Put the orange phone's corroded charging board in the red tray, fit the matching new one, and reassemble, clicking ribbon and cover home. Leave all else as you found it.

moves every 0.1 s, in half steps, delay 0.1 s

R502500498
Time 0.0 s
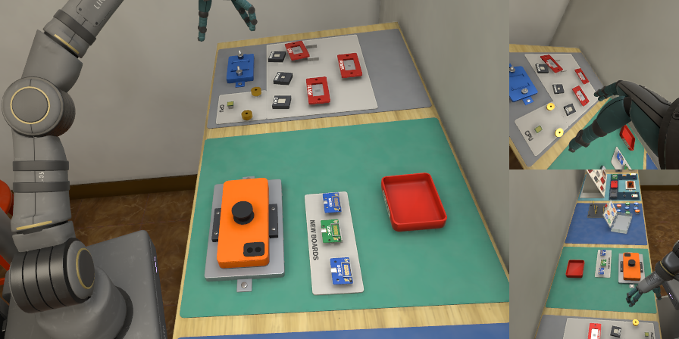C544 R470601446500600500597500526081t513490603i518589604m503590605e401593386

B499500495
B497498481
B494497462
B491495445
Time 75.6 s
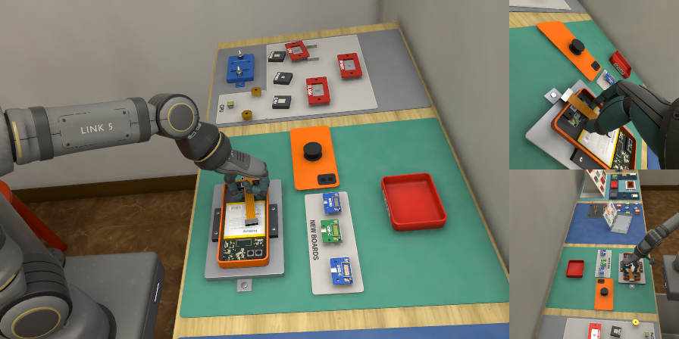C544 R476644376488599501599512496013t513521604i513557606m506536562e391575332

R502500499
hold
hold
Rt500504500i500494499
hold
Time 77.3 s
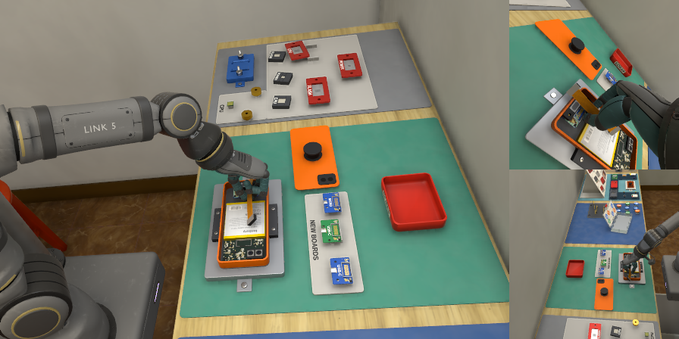C544 R476645376487599501599513495000t513531604i514542604m506536560e392575333

Rt500501500
R501498498t500499501i500501501m500500503
Rt500501501i500499500
R501496498t500503501i500499500
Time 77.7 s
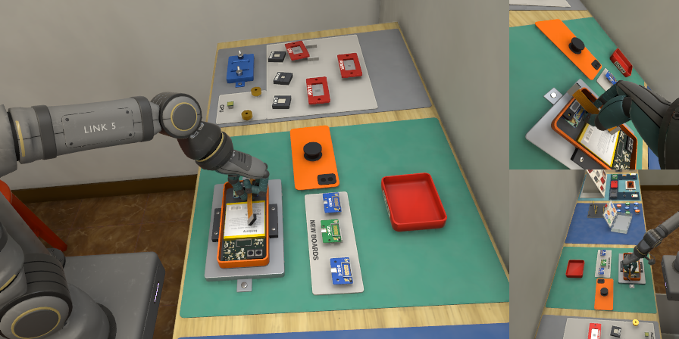C544 R476645376487599501599513495000t513531604i514543605m506536560e392575333

Rt500504500
R502496499t500505500
Rt500502499i500498499
Rt500504498i501494498m500500498
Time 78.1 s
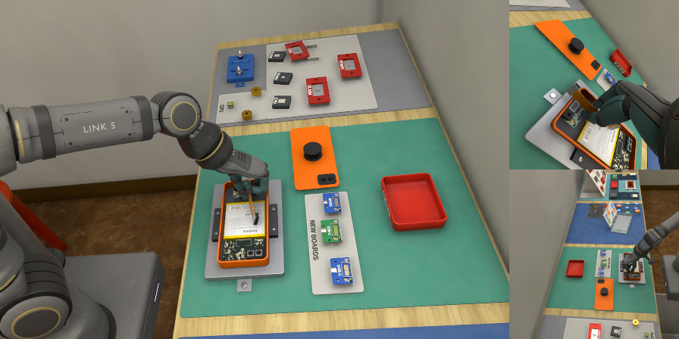C544 R476644376487599501599513495000t513534605i514543605m506536562e392575332

Rm500500497
R499498498501500502500
R499496498499500504500t501504499i501497499m500500497
R499490498500500508500
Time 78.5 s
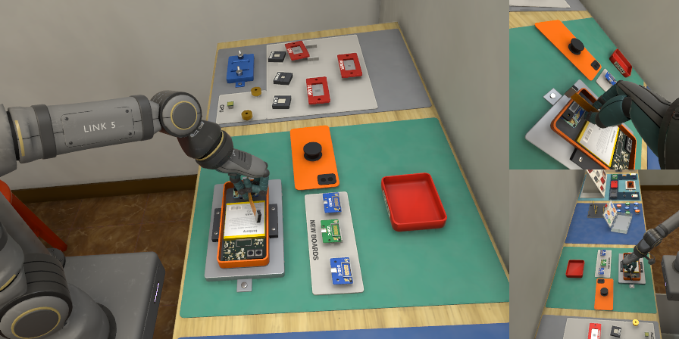C544 R476644376486599501599514495000t513534604i514540605m506536559e392575333

R501488498499498513500m500500498
R501484496500496515500i500497499m500501498
R500484494501494516500
R500486494
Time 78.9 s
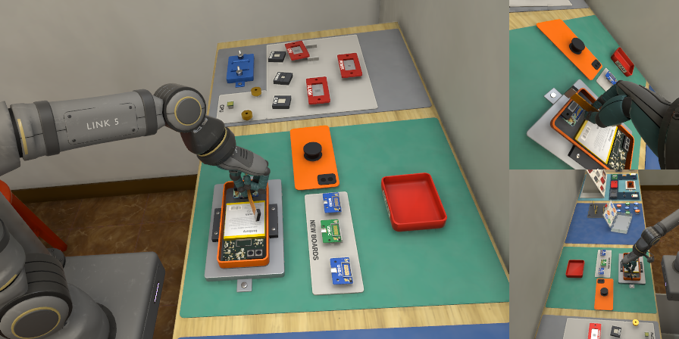C544 R475642376481598501598519496000t513535604i515541605m506537556e393575333

R500492494500496508500t501505499i501495498
hold
hold
hold
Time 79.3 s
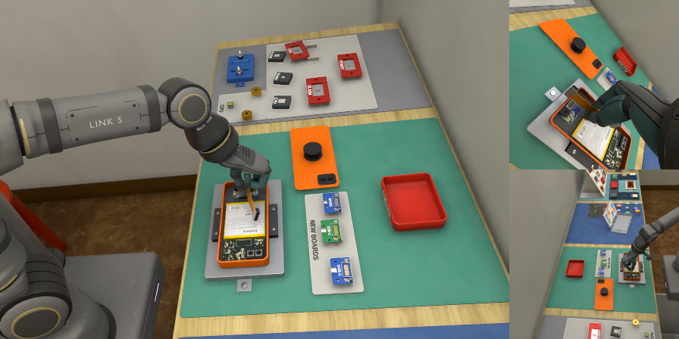C544 R475641375476597500597524498000t513535604i515540605m506537556e394575333

hold
R501494498497488505500
R501490496494474508500
R500486494491462511500
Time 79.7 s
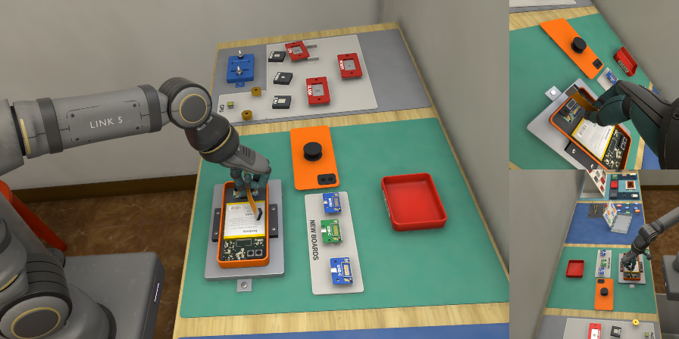C544 R475641375475597500597525500000t513535604i515540605m506537556e394575333

R502486491489456512500
R501488487489454513500
R500490485489452513500
R499492484489452513500
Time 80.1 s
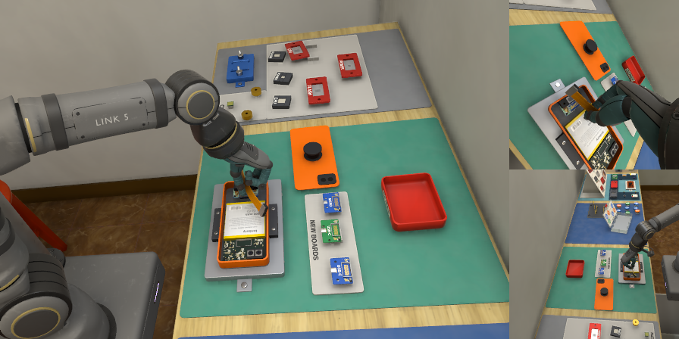C544 R475639374471595488593531520000t513535604i515540605m506537556e396575334

R497494484487452514500
R497496484487452514500
R497498484487452514500
R497498482489452513500
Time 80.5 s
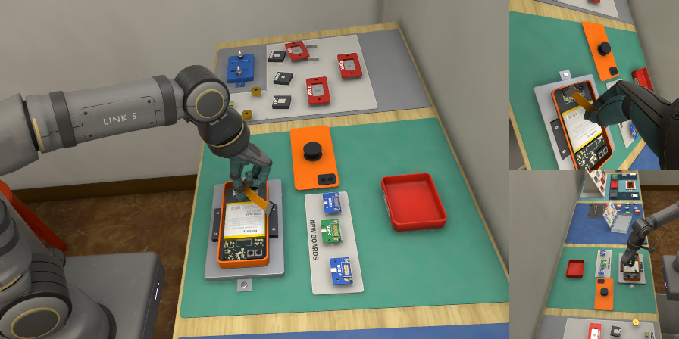C544 R474638371469592475583539539000t513535604i515540605m506537556e399576335

R499500482489454513500
R499500482489454513500
R497500482489454513500
R497500482487452512500
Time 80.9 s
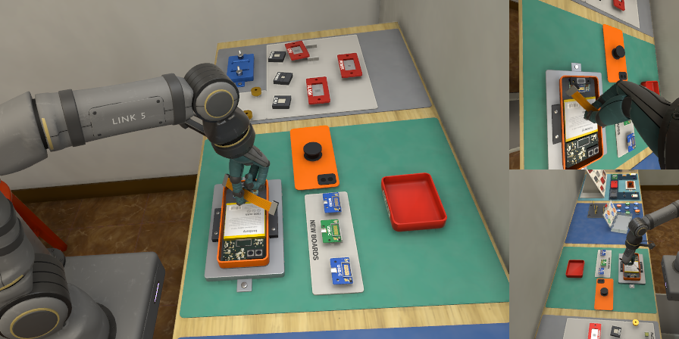C544 R474638368470588462569547555000t513535604i515540605m506537556e401576336

R497500482489452512500
R495500483487452514500
R495502483489454513500
R494500481487454514500
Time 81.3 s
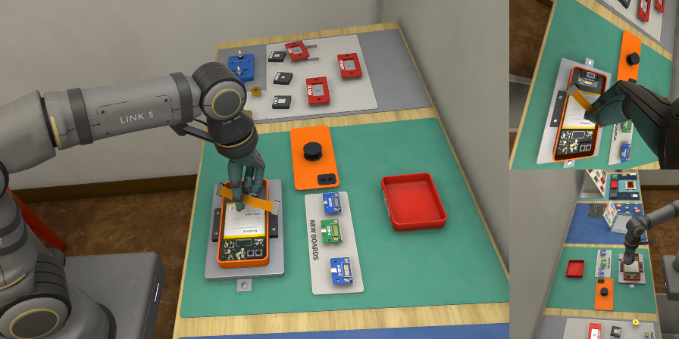C544 R474638365476583450550555567000t513535604i515540605m506537556e403576337

R496500480489454513500
R496500480487452514500
R496502480489452513500
R495500483489452513500
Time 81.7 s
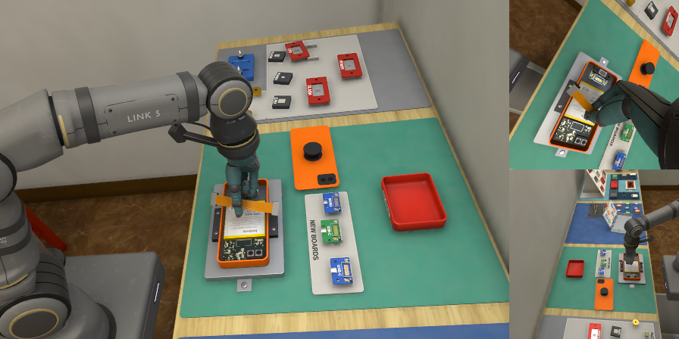C544 R473638362483578440529562573000t513535604i515540605m506537556e405577338

R495502483489456512500
R496508487492466509500t502505498i500497499
R497514490
R499520496
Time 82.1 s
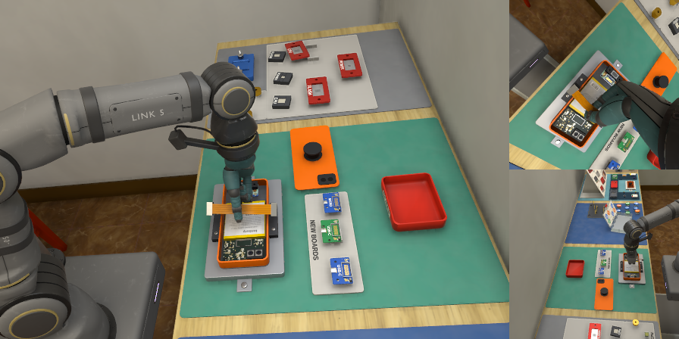C544 R473638360493575434509567574000t514536604i514541605m506537556e406577338

R501522498
R499524498
R499524498
R499518498
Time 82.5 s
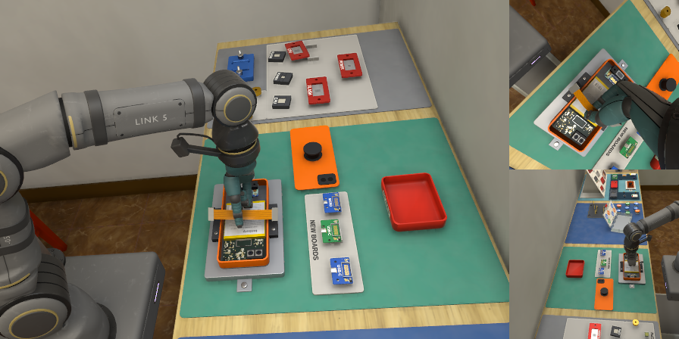C544 R472641360494574433507567574000t514536604i514541605m506537556e406577339

hold
hold
Rt501504499i501495498
hold
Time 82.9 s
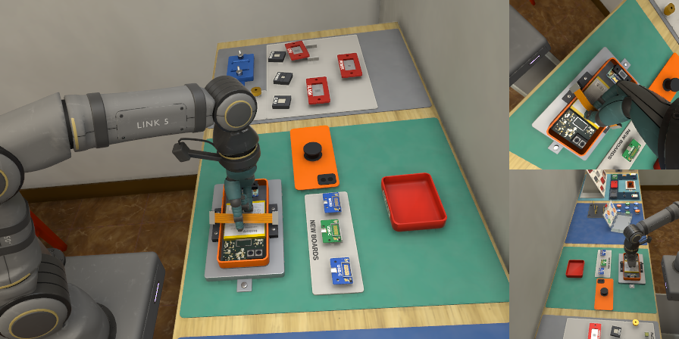C544 R472643359494574433507567574000t514536604i514541605m506537556e407577339

hold
R502498499t500502499i500498499
R502496501t500501500i500501500
R502494501t500499500
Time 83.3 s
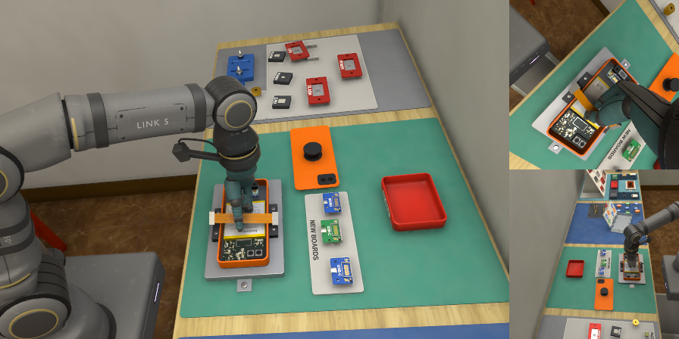C544 R472643360494574433507567574000t514535604i514541605m506537556e407577339

R501494502t500498500i500502501
R501494504t500498500i499502500
R501492504t500497500i499503500
R502492506t500491500i499510500m500500502
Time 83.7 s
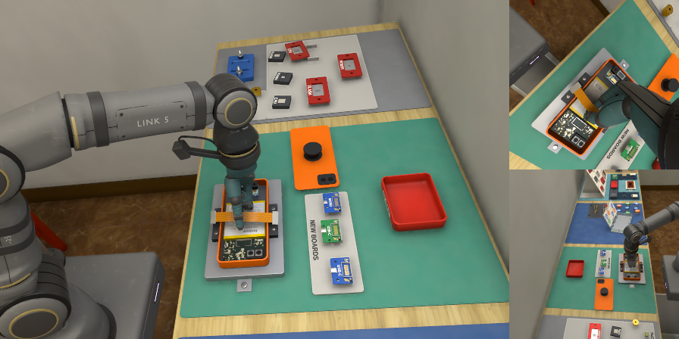C544 R473642360494574433507567574000t513533604i514543605m506537556e407577339

R500492506t500486500i499516500m500499504
R500492508t499485500i499516500
R501494510t499490500m500499503
R501494512i500507500m500500502
